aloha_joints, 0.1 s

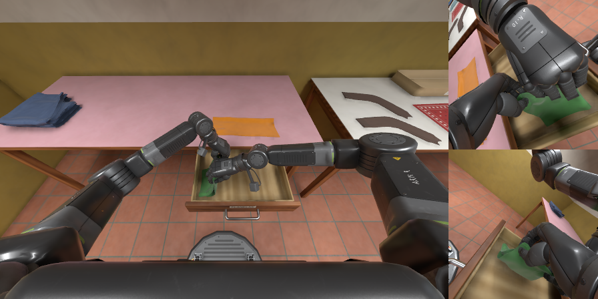R joints 72 33 -106 104 97 -21 -38, 348 35 839, 1 26 -97, -2 96 26, 0, tips 16 47 121, 19 61 126, 4 57 126, -13 51 122, -27 53 109. L joints 52 19 -60 85 64 -81 -37, 450 31 838, 1 26 -97, 0 97 26, 0, tips 17 -47 121, 21 -60 127, 3 -51 124, -13 -48 122, -28 -51 109. Torso joints 329. Base. Head 0 52. Camera 77 -1 1413, 61 0 -80, 0 -100 0
[0.903, 0.326, -1.040, 1.475, 1.124, -1.417, -0.654, 0.00, 0.017, -0.047, 0.121, 0.021, -0.060, 0.127, 0.003, -0.051, 0.124, -0.013, -0.048, 0.122, -0.028, -0.051, 0.109, 1.264, 0.577, -1.850, 1.817, 1.701, -0.361, -0.658, 0.00, 0.016, 0.047, 0.121, 0.019, 0.061, 0.126, 0.004, 0.057, 0.126, -0.013, 0.051, 0.122, -0.027, 0.053, 0.109, 0.329, 0.000, 0.000, 0.000, 0.000, 0.901]

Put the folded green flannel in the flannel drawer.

[0.914, 0.269, -1.073, 1.418, 1.087, -1.417, -0.638, 0.00, 0.020, -0.073, 0.106, 0.020, -0.034, 0.115, 0.004, -0.045, 0.121, -0.013, -0.048, 0.122, -0.028, -0.051, 0.109, 1.173, 0.637, -1.779, 1.802, 1.807, -0.384, -0.846, 0.00, 0.019, 0.071, 0.107, 0.020, 0.039, 0.117, 0.005, 0.045, 0.120, -0.013, 0.051, 0.122, -0.027, 0.053, 0.109, 0.329, 0.000, 0.000, 0.000, 0.002, 0.900]
